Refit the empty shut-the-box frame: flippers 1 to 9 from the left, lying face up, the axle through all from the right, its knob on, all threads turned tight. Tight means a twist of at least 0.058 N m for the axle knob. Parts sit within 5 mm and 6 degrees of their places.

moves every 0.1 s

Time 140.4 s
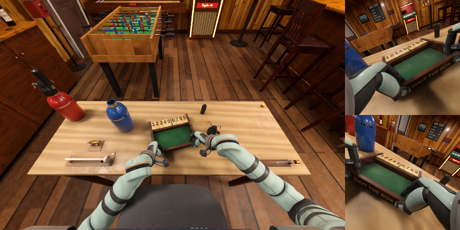C553 R524638309460591490475500597000t513530604i513549605m506537554e602613242 L488638299540591511526500403001t513471604i513452605m506463554e429625219 E500546

Rm500501499 Le499500502
R500499499
hold
hold
R499498499500499500500t502513496i502487495 Lt502487495i503515494
Rt501505499i501495499 L499498499t501495499i501505499
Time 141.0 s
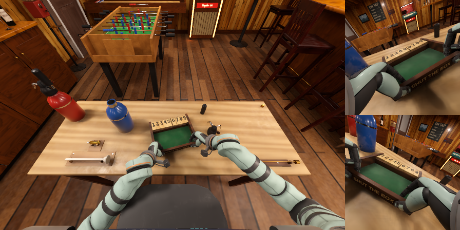C553 R524638308460591489473500596001t513530604i513549605m506538553e602613242 L488638299540591511526500403002t513471604i514452606m506462552e429625219 E500546

R499496499t500499500i500501500 L499496499t500501500i500499500
R499492499t500499500i500501500 L499492499t500501500i499499500
R499485499t500498500i500502500 L499485499t500502500i499498500e500501507
R500480499t500498500i500502500 L500481499t500499500i500501500e498501513
R500484500t501494500i500505500m500500501 L500484500t500502500i500498500e501501510
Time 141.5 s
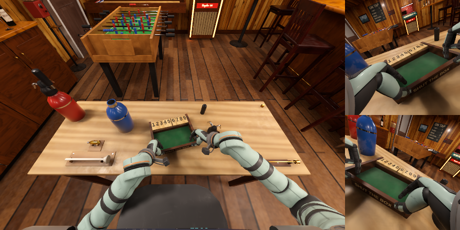C553 R524632309460591489473500596005t512527604i513552605m506538553e603612245 L488632299540591511526500403004t513473604i513450606m506462552e429625222 E500546

R499489500t500492500i499508500m500501503 L500489500t500503500i500495499m500501504e504501505
R499486499m500500504 L503485500t500503500e505502510
R500482499m500500505 L509479502500502500500m500501507e507502522
R500484499t500498500m499500505 L528479509500506499500m500500504e511500544
R500490499m500500503 L547482516500510500500e513494565
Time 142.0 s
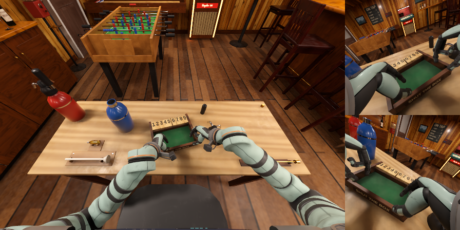C553 R524625309460591489473500596016t512520604i512560606m505538559e604610249 L497623302541591508520500402009t513476604i513445605m506463559e433626234 E500546

R500495500 L556488519500512500500m500500502e511486574
Rm500500501 L556494519500512500500i500501500e508478573
R499498498 L546498515500510499500e505475562
Rm500500501 L533498511500507499500m499500502e506479542
Rm500500501 L517498506500504499500
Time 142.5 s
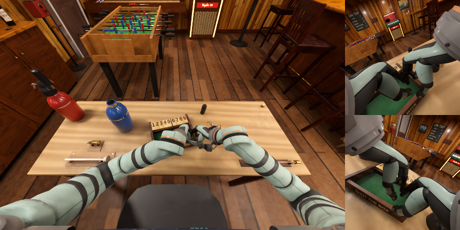C553 R524625308460591489474500596017t512519604i512561605m505538560e604609248 L521622310541591501503500400008t513476604i513448604m505464561e438616267 E500546

hold
Ri501498500 Li500497501m500500501
Rm500499501 L502499499500501499500i500496501
Li500495502
Ri502498500 B498494500
Ri502497499m500500501 Li500494502 B495485500
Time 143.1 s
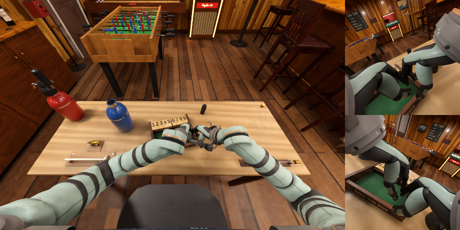C553 R525625308460591490474500597017t512519604i512561606m506537562e606609248 L522621310542591501502500400008t513476604i513448605m505464562e440615268 E500546

B492474500
B488464499
Ri502496500 L507500498i500493501 B485455499
B483449499
Li500492501 B482444500
